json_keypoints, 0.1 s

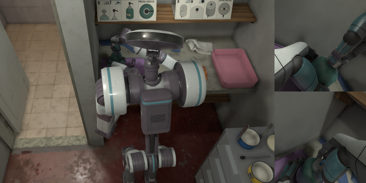R 717 110 146, -1 1 -100, 94 35 -1, 31, tips 20 32 153, 33 84 154, 9 83 154. L 712 110 69, 95 -5 -31, -5 -100 0, 82, tips 22 -9 153, 30 -110 155, 6 -111 154. Base. Camera -676 232 1480, 59 -13 -80, -16 -99 4
{"right": {"points": [718.6, 108.9, 266.1, 693.7, 100.5, 146.2, 741.3, 118.6, 145.9], "thumb": [19.7, 31.8, 153.0], "index": [33.5, 83.7, 154.3], "middle": [9.1, 82.6, 153.6]}, "left": {"points": [597.9, 115.4, 106.1, 709.4, 58.9, 69.3, 714.4, 160.2, 69.0], "thumb": [21.8, -8.7, 153.3], "index": [29.8, -109.8, 155.1], "middle": [6.0, -111.4, 154.2]}, "base": [0.0, 0.0, 0.000]}

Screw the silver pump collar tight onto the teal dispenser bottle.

{"right": {"points": [717.7, 112.4, 266.1, 699.6, 113.7, 146.1, 735.4, 109.4, 146.1], "thumb": [20.7, 35.8, 153.0], "index": [33.5, 82.7, 154.3], "middle": [9.1, 81.6, 153.6]}, "left": {"points": [597.2, 115.0, 106.1, 709.1, 65.9, 69.2, 713.4, 152.8, 69.0], "thumb": [21.5, -24.4, 152.9], "index": [29.3, -99.5, 155.4], "middle": [6.4, -104.3, 153.7]}, "base": [0.0, 0.1, 0.000]}
